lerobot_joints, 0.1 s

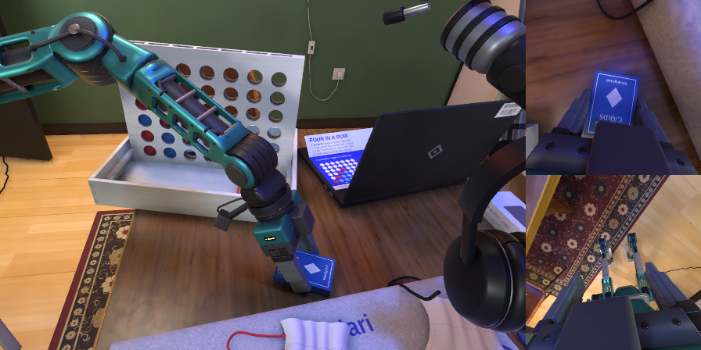R joints 117 13 -84 97 -62 98 -92, 347 15 205, 0 0 -100, 0 -100 0, 94. L joints -64 133 30 60 118 -38 20, 623 511 20, 47 15 -87, 31 -95 0, 66. Torso joints 18. Camera 750 167 454, -44 68 -58, 81 58 6
{"right_j1.pos": 116.8, "right_j2.pos": 13.0, "right_j3.pos": -83.7, "right_j4.pos": 97.3, "right_j5.pos": -62.4, "right_j6.pos": 98.1, "right_j7.pos": -92.2, "right_grip.pos": 100, "left_j1.pos": -64.1, "left_j2.pos": 133.1, "left_j3.pos": 29.6, "left_j4.pos": 59.9, "left_j5.pos": 117.6, "left_j6.pos": -38.2, "left_j7.pos": 20.0, "left_grip.pos": 70, "t1.pos": 17.7}

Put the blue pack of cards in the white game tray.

{"right_j1.pos": 116.8, "right_j2.pos": 13.0, "right_j3.pos": -83.7, "right_j4.pos": 97.3, "right_j5.pos": -62.4, "right_j6.pos": 98.1, "right_j7.pos": -92.2, "right_grip.pos": 100, "left_j1.pos": -64.0, "left_j2.pos": 133.1, "left_j3.pos": 29.6, "left_j4.pos": 59.9, "left_j5.pos": 117.6, "left_j6.pos": -38.3, "left_j7.pos": 20.0, "left_grip.pos": 27, "t1.pos": 17.7}
